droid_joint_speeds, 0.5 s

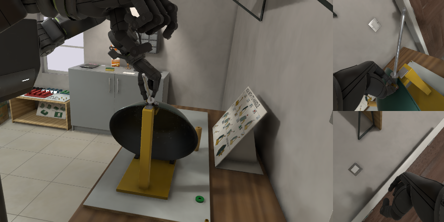R joints 73 59 -42 113 40 -69 45, 601 -281 508, 64 0 -77, 77 0 64, 10, tips 14 23 90, 14 56 92, 5 36 62, -9 34 55, -18 33 50. L joints 128 36 -125 119 73 -55 81, 509 101 317, 0 0 -100, -99 13 0, 0, tips 13 -31 104, 14 -48 105, 5 -38 52, -8 -35 48, -18 -35 43. Torso joints 786. Base. Camera 661 -631 538, -12 94 -33, 99 15 8

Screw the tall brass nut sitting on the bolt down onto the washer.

[0.00, 0.00, 0.00, 0.00, 0.00, 0.00, 0.00, 0.88, 0.000, 0.000, 0.000, 0.000, 0.000, 0.000, 0.000, 0.000, 0.000, 0.000, 0.000, 0.000, 0.000, 0.000, 0.000, 0.00, 0.00, 0.00, 0.00, 0.00, 0.00, 0.00, 1.00, 0.001, 0.006, 0.002, -0.001, -0.006, 0.003, 0.000, 0.000, 0.000, 0.000, -0.003, -0.003, 0.000, 0.000, 0.000, 0.000, 0.000, 0.000, 0.000]
